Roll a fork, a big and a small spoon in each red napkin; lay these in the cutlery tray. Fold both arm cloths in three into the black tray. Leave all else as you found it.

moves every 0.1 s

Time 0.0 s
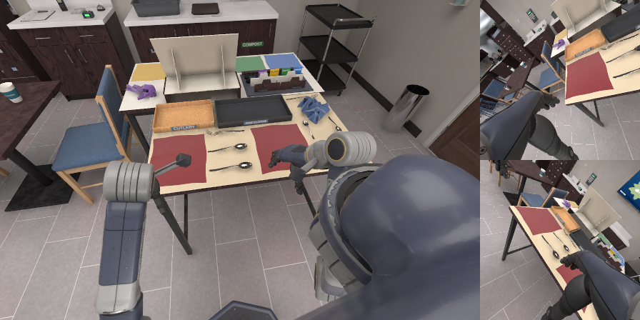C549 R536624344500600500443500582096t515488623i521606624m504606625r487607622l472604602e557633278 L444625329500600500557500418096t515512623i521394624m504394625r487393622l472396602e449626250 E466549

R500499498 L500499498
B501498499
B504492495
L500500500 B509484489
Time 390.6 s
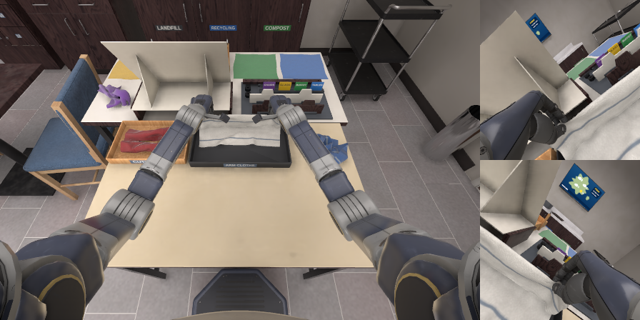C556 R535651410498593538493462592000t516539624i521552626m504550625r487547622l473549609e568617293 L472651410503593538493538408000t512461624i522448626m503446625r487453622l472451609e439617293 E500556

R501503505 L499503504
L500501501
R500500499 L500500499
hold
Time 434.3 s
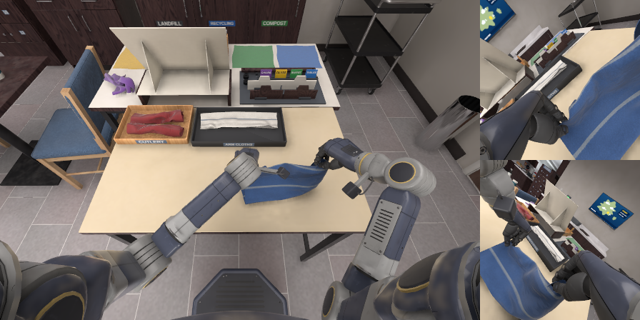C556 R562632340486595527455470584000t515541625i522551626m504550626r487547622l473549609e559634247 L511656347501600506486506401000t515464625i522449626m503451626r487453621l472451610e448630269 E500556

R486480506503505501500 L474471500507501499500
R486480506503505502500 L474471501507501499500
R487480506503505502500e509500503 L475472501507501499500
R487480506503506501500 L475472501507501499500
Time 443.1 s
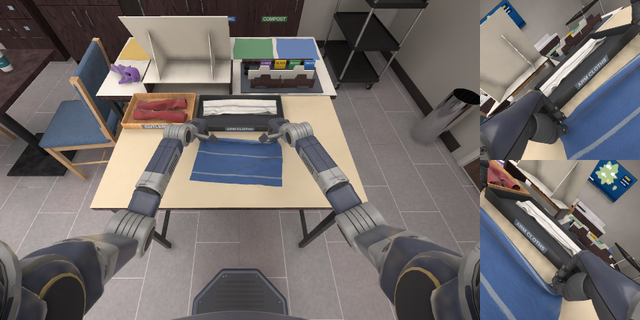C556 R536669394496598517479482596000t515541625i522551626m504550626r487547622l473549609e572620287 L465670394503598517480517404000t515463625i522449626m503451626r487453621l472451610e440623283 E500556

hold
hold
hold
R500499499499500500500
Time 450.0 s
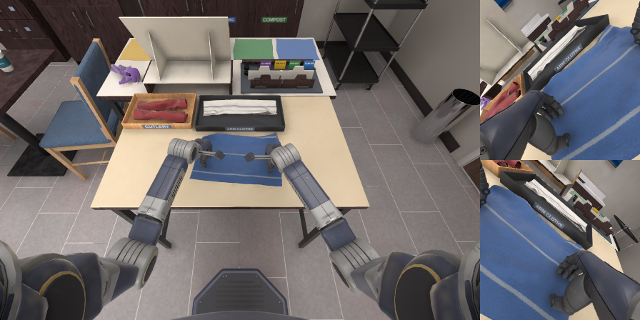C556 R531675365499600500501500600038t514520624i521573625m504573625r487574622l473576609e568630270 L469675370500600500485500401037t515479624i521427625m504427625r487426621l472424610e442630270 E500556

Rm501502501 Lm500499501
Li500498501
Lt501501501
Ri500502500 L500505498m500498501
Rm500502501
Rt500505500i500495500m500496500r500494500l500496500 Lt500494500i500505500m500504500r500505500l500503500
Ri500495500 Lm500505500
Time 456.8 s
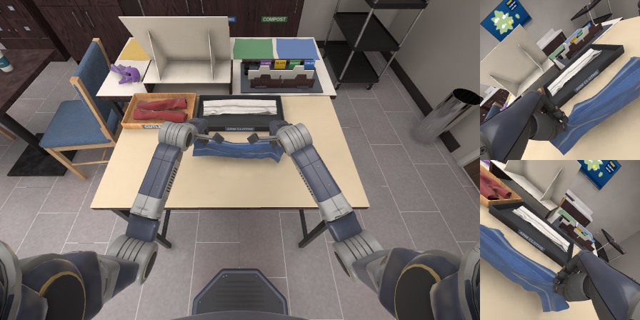C556 R532650372500599514498486599000t513538626i520552626m503552625r487547622l473549610e570628273 L470650374502599514489514402000t515459625i524448626m504449625r487453622l473451609e442629271 E500556

hold
hold
hold
hold
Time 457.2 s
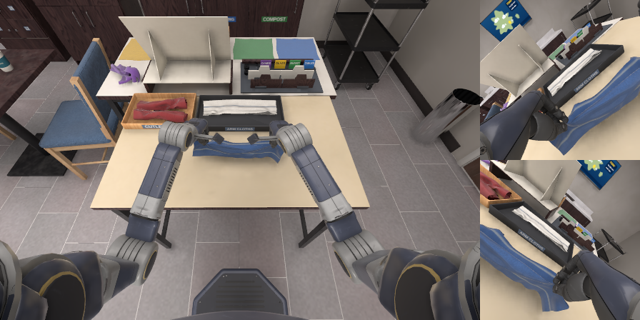C556 R532650372500599514498486599000t513538626i520552626m503552625r487547622l473549610e570628273 L470650374502599514489514402000t515459625i524448626m504449625r487453622l473451609e442629271 E500556

hold
hold
hold
hold
hold
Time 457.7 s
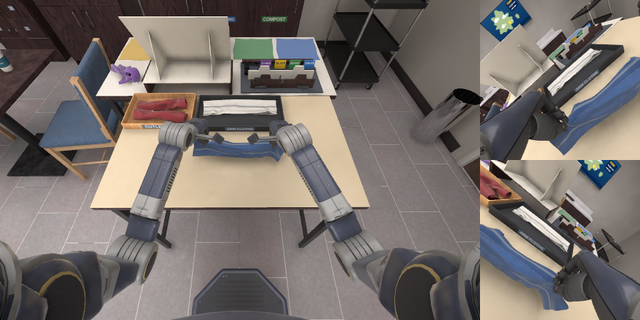C556 R532650372500599514498486599000t513538626i520552626m503552625r487547622l473549610e570628273 L470650374502599514489514402000t515459625i524448626m504449625r487453622l473451609e442629271 E500556

R501496500501500500500 L500495499501500500500
R501491501502499500500 L500490500502500500500
R502483502504498500500 L501483501504499499500
R503476503506498500500e507497504 L502477502506498499500
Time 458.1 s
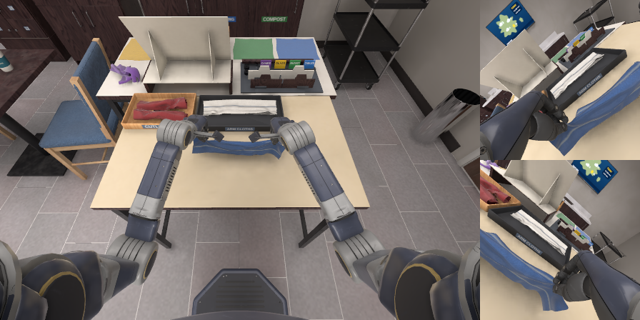C556 R533645373500598518496482598000t513538626i520552626m503551625r487547622l473549610e571628274 L470645375502598518490518402000t515459625i524448626m504449625r487453622l473451609e442629271 E500556

R504472505507498501500 L502472502507498500500
R504471505506497501500 L502470502506498500500
R503471506506498500500 L502471503506498499500
R502471507506499500500 L501472505506498499500
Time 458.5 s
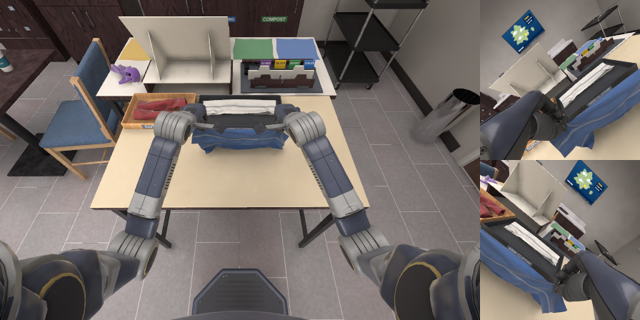C556 R534632376498596527493472596000t513538626i520552626m503551625r487547622l473549610e573626276 L471632377502596527493528404000t515459625i524448626m504449625r487453622l473451609e442629273 E500556

R501473507506499500500 L500472506506499499500
R500474507506499501500 L500474506506500500500
R500476507505500501500 L500475505505500500500
R500478507504500500500 L500478505504500500500
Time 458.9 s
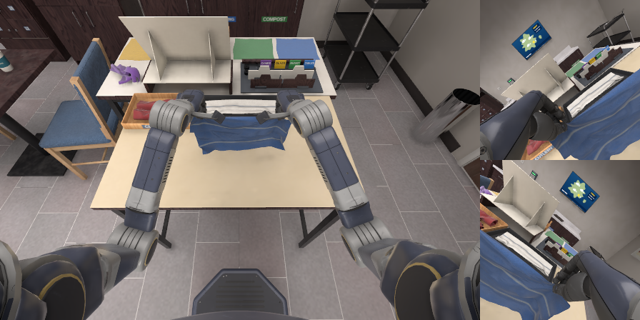C556 R534621380497594535493465593000t513538626i520552626m503551625r487547622l473549610e574624280 L471621380502594535494535407000t515459625i524448626m504449625r487453622l473451609e442627278 E500556

R500483504503500500500 L500483504503500500500
R500489502502500500500 L500490502502500500500
L500495500
R500498499501500500500 L500498499501500500500
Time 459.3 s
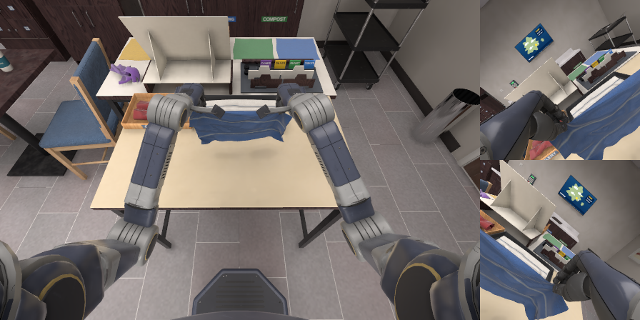C556 R534618381497593537493463593000t513538626i520552626m503551625r487547622l473549610e575622283 L471618381502593537494537407000t515459625i524448626m504449625r487453622l473451609e442626280 E500556

R500499499
hold
hold
hold
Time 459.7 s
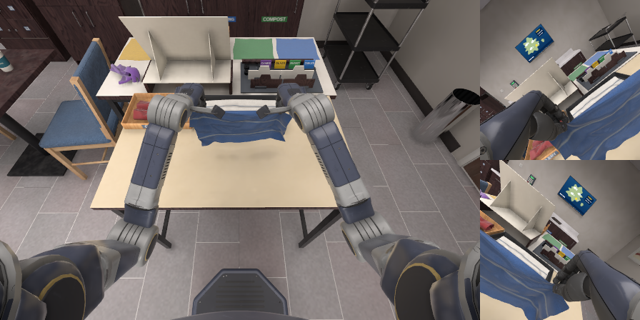C556 R534618382497593538493462592000t513538626i520552626m503551625r487547622l473549610e575622283 L471618381502593538494538408000t515459625i524448626m504449625r487453622l473451609e442626280 E500556

hold
hold
hold
hold
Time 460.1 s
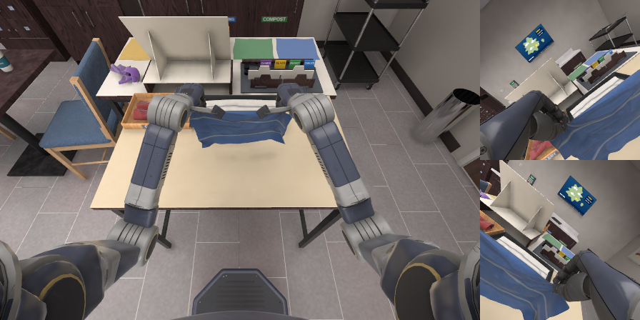C556 R534618382497593538493462592000t513538626i520552626m503551625r487547622l473549610e575622283 L471618381502593538494538408000t515459625i524448626m504449625r487453622l473451609e442626280 E500556

hold
hold
hold
hold
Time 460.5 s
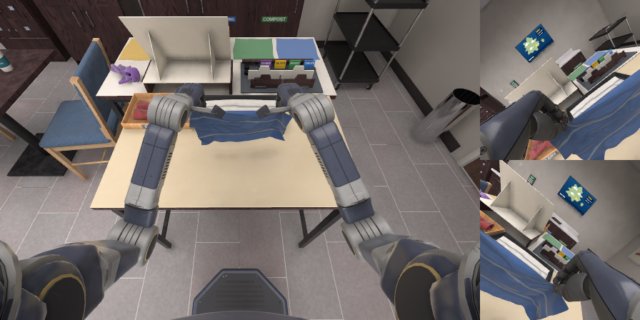C556 R534618382497593538493462592000t513538626i520552626m503551625r487547622l473549610e575622283 L471618381502593538494538408000t515459625i524448626m504449625r487453622l473451609e442626280 E500556

hold
hold
R500502499 L500502499
R500506500 L500506499
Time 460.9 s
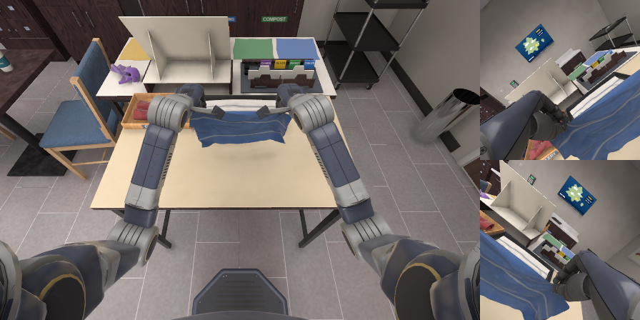C556 R534618382497593538493462592000t513538626i520552626m503551625r487547622l473549610e575622282 L471618381502593538494538408000t515459625i524448626m504449625r487453622l473451609e442626280 E500556

R500513500 L499512500
R500518501 L499518501
R500521501 L500521501
R500521502 L500522502500500499500
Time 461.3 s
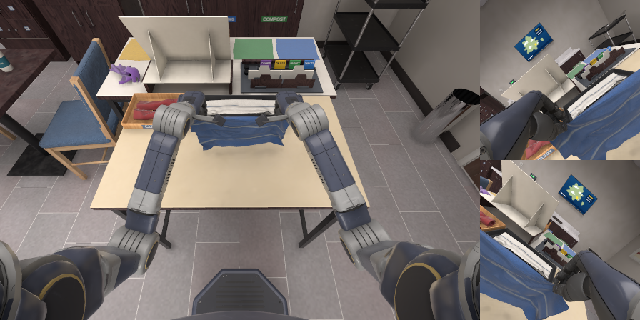C556 R534625383497593538493462592000t513538626i520552626m503551625r487547622l473549610e573624279 L471625382502593538494538408000t515459625i524448626m504449625r487453622l473451609e442627276 E500556

R500521504 L500521504
R500519506e501500499 L500518506e497500499
R499517509 L500516509
R500514511 L500515511
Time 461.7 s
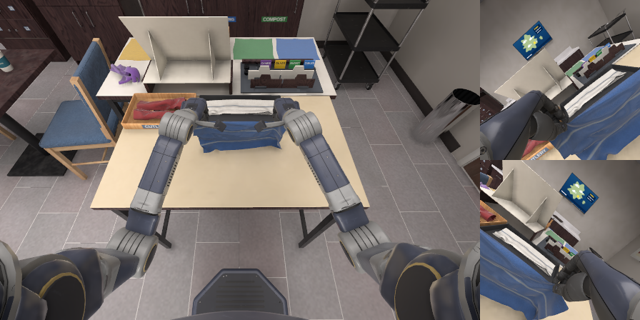C556 R534635386497593537493462592000t513538626i520552626m503551625r487547622l473549610e573625278 L471635386503593537494537407000t515459625i524448626m504449625r487453622l473451609e442628275 E500556

R500513513 L500514513
R500512514 L500512514
R500512515 L500512515
R500511516 L500511516
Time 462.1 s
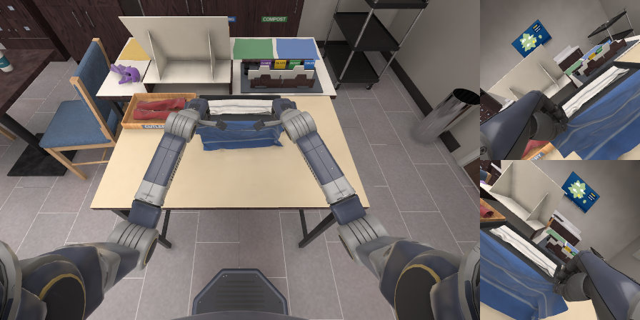C556 R534641393497593537493463592000t513538626i520552626m503551625r487547622l473549610e573624281 L471641393503593537494537407000t515459625i524448626m504449625r487453622l473451609e442626278 E500556

R500511515 L500510515
R499509513 L500509513
R500507509 L499507509
R500503506 L499504506
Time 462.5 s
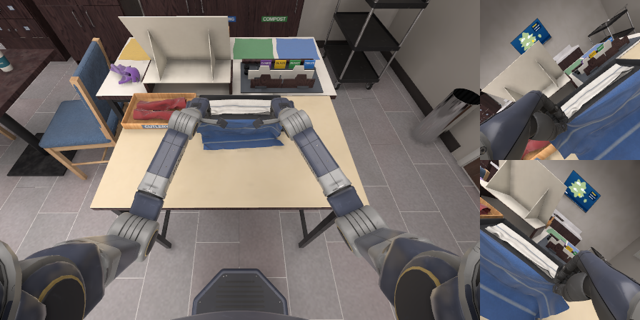C556 R534644398497593537493462592000t513538626i520552626m503551625r487547622l473549610e572621285 L471644398503593537494537407000t515459625i524448626m504449625r487453622l473451609e442625282 E500556

R500501502 L500501502
hold
hold
hold
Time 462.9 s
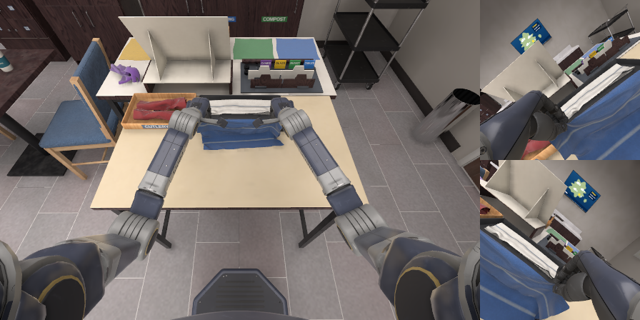C556 R534645399497593538493462592000t513538626i520552626m503551625r487547622l473549610e572621286 L471645399503593537494537407000t515459625i524448626m504449625r487453622l473451609e442624283 E500556

hold
hold
B505500500
B516500500
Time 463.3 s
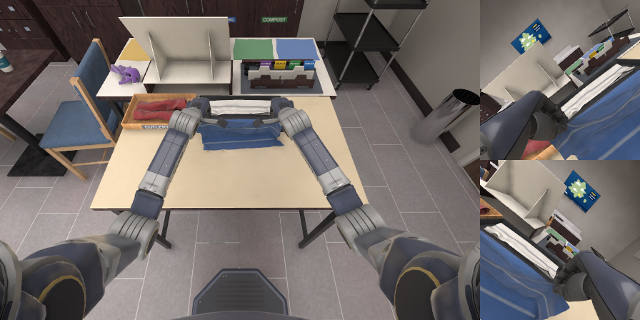C556 R534644400497593538493462592000t513538626i520552626m503551625r487547622l473549610e572621286 L471644399503593538494538408000t515459625i524448626m504449625r487453622l473451609e442624283 E500556

B528500500
B538500500
R500503504 B542500500
B542500500
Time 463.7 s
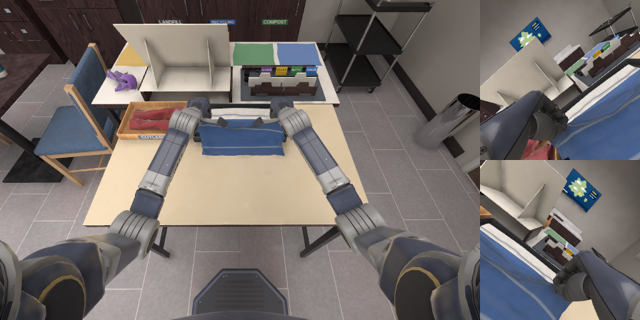C556 R534645400497593537493462592000t513538626i520552626m503551625r487547622l473549610e572621286 L471645399503593537494537407000t515459625i524448626m504449625r487453622l473451609e442624283 E500556

B535500500
B525500500
B512500500
hold
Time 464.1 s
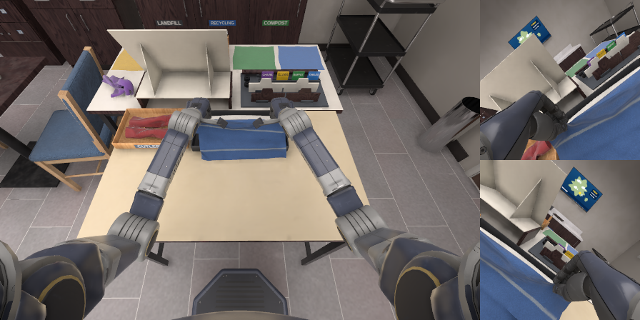C556 R534645398497593537493462592000t513538626i520552626m503551625r487547622l473549610e572621284 L471645397503593537494537407000t515459625i524448626m504449625r487453622l473451609e442624280 E500556

hold
hold
L500501502500499500500
hold
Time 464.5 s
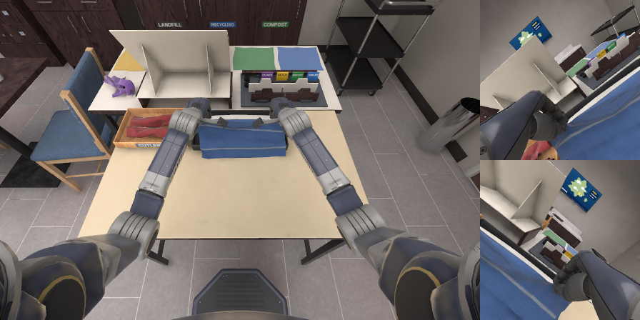C556 R534645400497593538493462592000t513538626i520552626m503551625r487547622l473549610e572621286 L471645399503593537495538407000t515459625i524448626m504449625r487453622l473451609e442624283 E500556

hold
hold
hold
hold
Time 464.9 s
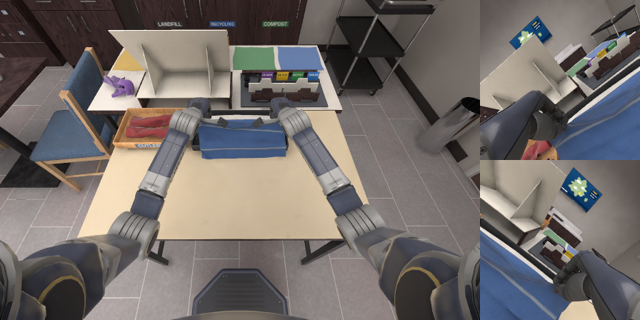C556 R534645399497593538493462592000t513538626i520552626m503551625r487547622l473549610e572621286 L471645399503593537495538407000t515459625i524448626m504449625r487453622l473451609e442624283 E500556

hold
hold
R499500502 L500500502
R499500503 L499500503
